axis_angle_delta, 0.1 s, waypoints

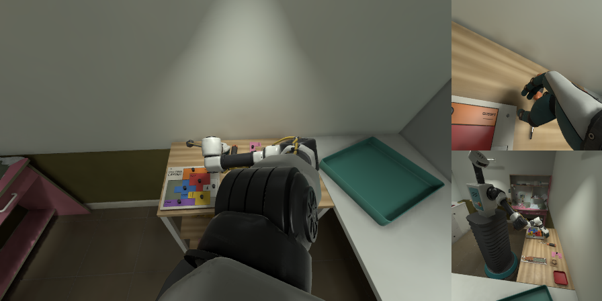R 262 -594 62, -2 1 -100, 10 -99 -1, 28, tips 15 26 124, 23 68 126, 6 68 125, -10 40 66, -21 39 59. Base. Head -68 47. Camera 18 -80 749, 25 -63 -74, -93 -37 0

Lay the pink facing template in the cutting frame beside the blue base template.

position: -4.7 -7.2 0.0; rotation: -0.03 -0.02 -1.00 13.9; gripper: 2.8; thumb: 0.0 -0.1 0.0; index: 0.0 0.0 0.0; middle: 0.0 0.1 0.0; ring: 0.0 0.0 0.0; little: 0.0 0.0 0.0
base: 0.0 0.0 0.0
head: 0.9 -0.5
